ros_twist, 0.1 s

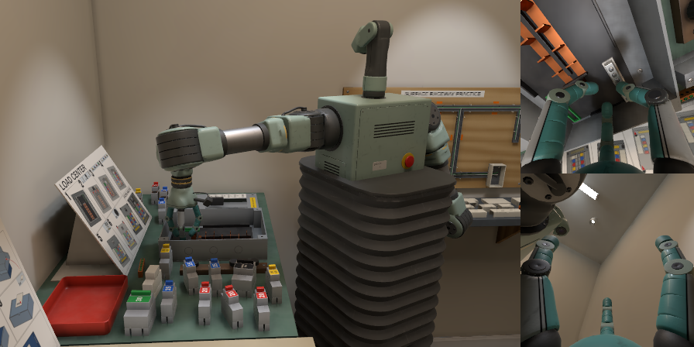R 203 -204 344, -1 15 99, 90 -43 7, 142, tips 0 -82 147, 71 41 147, -71 41 147. L 243 497 49, -2 1 -100, -91 42 2, 31, tips 0 24 148, 20 -12 146, -20 -12 146. Base. Camera -942 891 604, 84 -46 -29, -48 -88 1

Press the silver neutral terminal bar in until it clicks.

right_twist: {linear: {x: 0.010, y: 0.010, z: 0.000}, angular: {x: 0.00, y: 0.00, z: 0.00}}
right_gripper: {position: 0.142}
right_thumb: {thumb_x: 0.000, thumb_y: 0.000, thumb_z: 0.000}
right_index: {index_x: 0.000, index_y: 0.000, index_z: 0.000}
right_middle: {middle_x: 0.000, middle_y: 0.000, middle_z: 0.000}
left_twist: {linear: {x: 0.006, y: 0.005, z: 0.127}, angular: {x: -0.02, y: 0.02, z: 0.00}}
left_gripper: {position: 0.033}
left_thumb: {thumb_x: 0.000, thumb_y: 0.000, thumb_z: 0.000}
left_index: {index_x: 0.000, index_y: 0.000, index_z: 0.000}
left_middle: {middle_x: 0.000, middle_y: 0.000, middle_z: 0.000}
cmd_vel: {linear: {x: 0.000, y: 0.000}, angular: {z: 0.00}}
